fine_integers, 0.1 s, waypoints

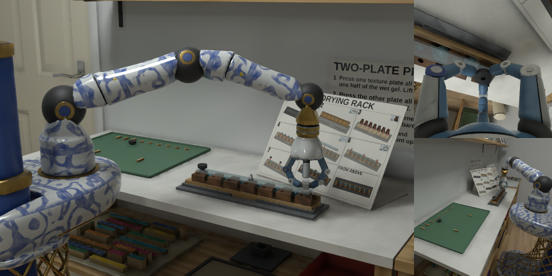R 420 -516 59, 0 0 -100, -12 -99 0, 27, tips 0 -21 131, 19 10 132, -18 11 132. Base. Camera -945 -1123 597, 80 54 -26, 56 -83 -1
41958,-51640,5920,-31329,1879,16,2666,0,-2133,13149,1879,990,13189,-1824,1122,13156,0,0,0

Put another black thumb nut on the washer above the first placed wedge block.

42011,-51635,5925,-30486,7661,-47,2301,0,-2034,13056,1679,1024,13060,-1679,990,13121,3,16,3
